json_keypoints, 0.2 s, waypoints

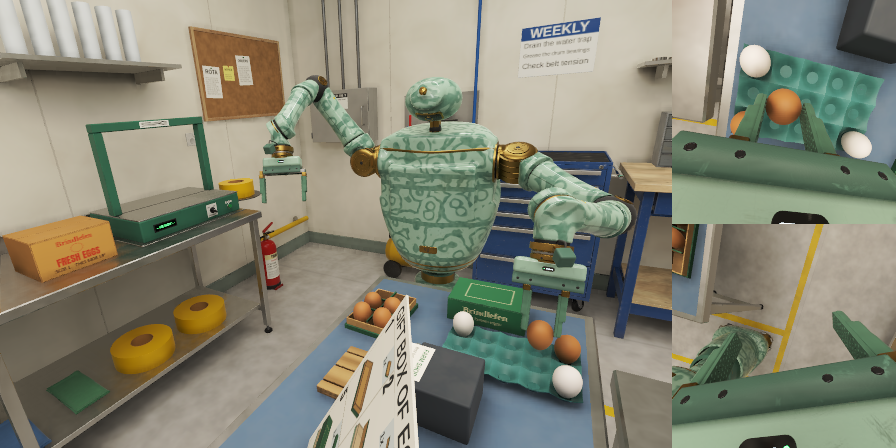R 436 -364 247, 30 15 -94, 43 -90 0, 110. L 622 325 97, 34 -2 -94, -5 -100 0, 41. Base. Camera 1289 284 501, -83 -46 -31, -47 88 -6
{"right": {"points": [399.8, -381.6, 359.8, 408.0, -305.3, 247.0, 463.6, -422.8, 246.5]}, "left": {"points": [581.0, 327.0, 209.4, 620.7, 294.2, 96.8, 624.0, 355.3, 96.8]}, "base": [0.0, 0.0, 0.000]}

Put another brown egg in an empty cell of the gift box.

{"right": {"points": [399.8, -381.9, 359.8, 407.9, -305.6, 246.9, 463.6, -423.0, 246.4]}, "left": {"points": [577.5, 320.1, 259.8, 614.0, 284.8, 147.2, 622.8, 342.9, 147.2]}}
